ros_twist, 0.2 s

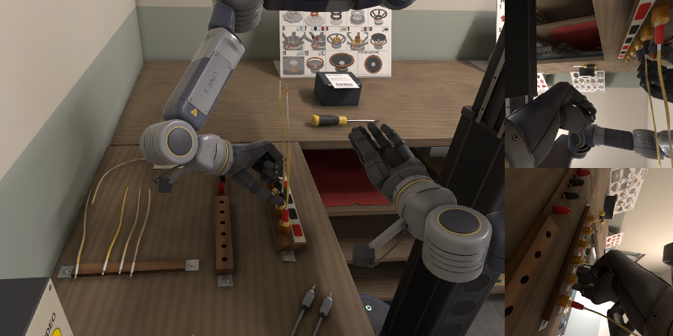R 320 4 66, -71 33 -62, -42 -91 0, 8, tips 15 31 124, 16 63 126, 6 44 74, -10 40 66, -21 39 59. L 204 33 196, 34 -82 46, 48 57 66, 0, tips 15 -41 123, 22 -51 126, 4 -50 125, -12 -51 122, -27 -53 109. Base. Camera 466 542 493, -14 -82 -56, -99 15 3

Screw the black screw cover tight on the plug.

right_twist: {linear: {x: -0.001, y: 0.003, z: -0.001}, angular: {x: 0.02, y: 0.00, z: 0.00}}
right_gripper: {position: 0.001}
right_thumb: {thumb_x: -0.001, thumb_y: 0.026, thumb_z: 0.000}
right_index: {index_x: 0.005, index_y: -0.031, index_z: 0.000}
right_middle: {middle_x: 0.000, middle_y: 0.000, middle_z: 0.000}
right_ring: {ring_x: 0.000, ring_y: 0.000, ring_z: 0.000}
right_little: {little_x: 0.000, little_y: 0.000, little_z: 0.000}
left_twist: {linear: {x: 0.000, y: 0.002, z: 0.000}, angular: {x: 0.00, y: 0.00, z: 0.00}}
left_gripper: {position: 0.000}
left_thumb: {thumb_x: 0.000, thumb_y: 0.000, thumb_z: 0.000}
left_index: {index_x: 0.000, index_y: 0.000, index_z: 0.000}
left_middle: {middle_x: 0.000, middle_y: 0.000, middle_z: 0.000}
left_ring: {ring_x: 0.000, ring_y: 0.000, ring_z: 0.000}
left_little: {little_x: 0.000, little_y: 0.000, little_z: 0.000}
cmd_vel: {linear: {x: 0.000, y: 0.000}, angular: {z: 0.00}}
